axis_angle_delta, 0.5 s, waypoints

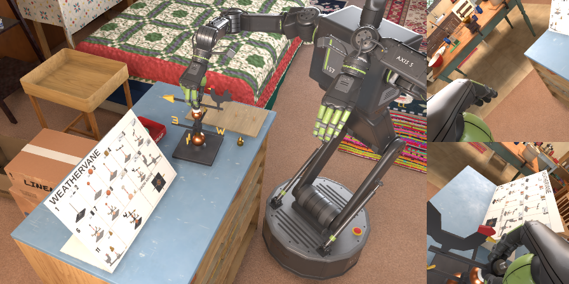R 508 -272 235, 2 3 -100, 91 42 3, 17, tips 16 29 124, 24 59 125, 7 63 125, -10 43 56, -22 42 51. L 383 179 389, 0 0 -100, -95 -31 0, 96, tips 15 12 123, 21 -106 124, 4 -106 125, -13 -107 122, -28 -104 102. Base. Camera 1077 639 1059, -42 -59 -69, -81 58 -1

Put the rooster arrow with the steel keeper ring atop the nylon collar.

right position: 0.0 0.0 -0.5; gripper: 0.2; thumb: 0.1 2.1 -0.7; index: -0.2 -0.7 -0.3; middle: -0.1 -1.2 -0.5; ring: 0.0 0.0 0.0; little: 0.1 -0.1 0.0
left position: 0.0 0.1 0.0
base: 0.0 -0.1 0.0
